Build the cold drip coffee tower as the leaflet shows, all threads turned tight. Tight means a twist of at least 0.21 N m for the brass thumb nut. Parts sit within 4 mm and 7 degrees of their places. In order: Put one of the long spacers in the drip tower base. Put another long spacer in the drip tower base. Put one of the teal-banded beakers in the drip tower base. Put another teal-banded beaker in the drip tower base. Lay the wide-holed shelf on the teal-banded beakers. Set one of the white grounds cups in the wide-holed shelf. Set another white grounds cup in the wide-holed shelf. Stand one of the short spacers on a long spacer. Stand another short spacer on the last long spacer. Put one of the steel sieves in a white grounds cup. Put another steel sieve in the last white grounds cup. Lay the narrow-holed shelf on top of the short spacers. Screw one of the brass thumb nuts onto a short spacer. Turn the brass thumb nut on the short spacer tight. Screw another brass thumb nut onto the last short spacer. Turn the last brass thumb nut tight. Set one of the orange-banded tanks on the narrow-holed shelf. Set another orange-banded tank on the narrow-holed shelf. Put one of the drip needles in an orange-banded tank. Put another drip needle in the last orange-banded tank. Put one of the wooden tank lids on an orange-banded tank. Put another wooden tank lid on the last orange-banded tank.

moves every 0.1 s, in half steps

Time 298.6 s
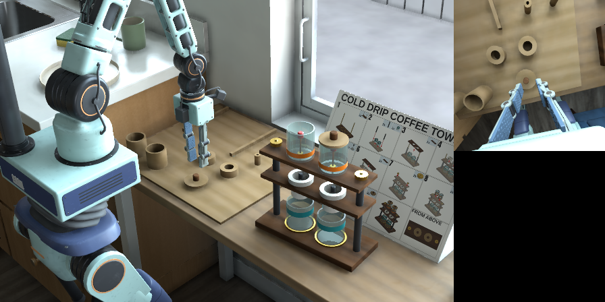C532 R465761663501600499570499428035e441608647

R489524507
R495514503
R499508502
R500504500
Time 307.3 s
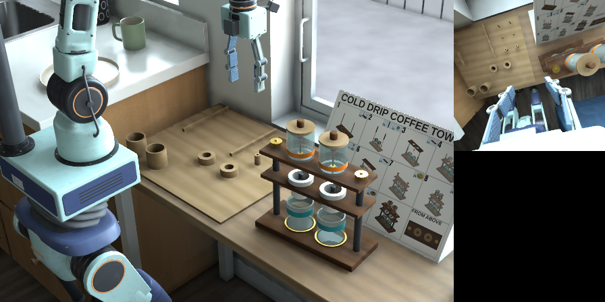C532 R499693644501600499569499428079e422592615

R475500528
R486500514
R492500507
R497500503
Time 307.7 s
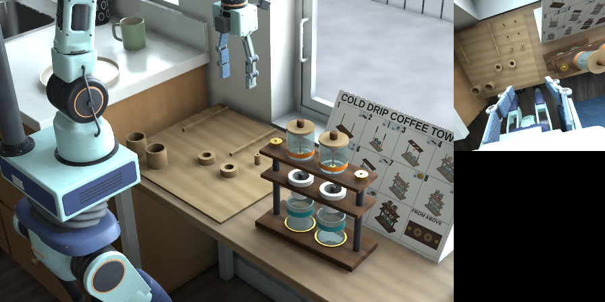C532 R495693648501600500569500428079e420592614

hold
hold
hold
hold
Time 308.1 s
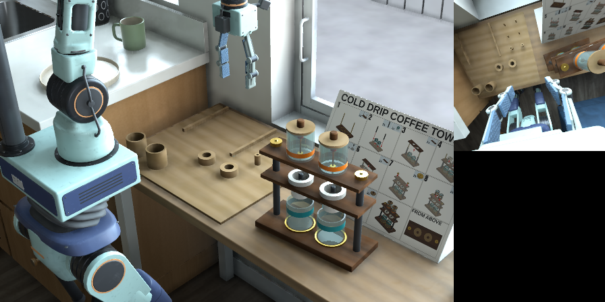C532 R495693648500600500569500428079e420592614

hold
hold
hold
hold
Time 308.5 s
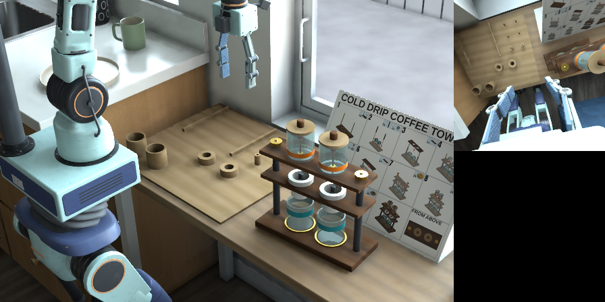C532 R495693648500600500569500428079e420592614

done
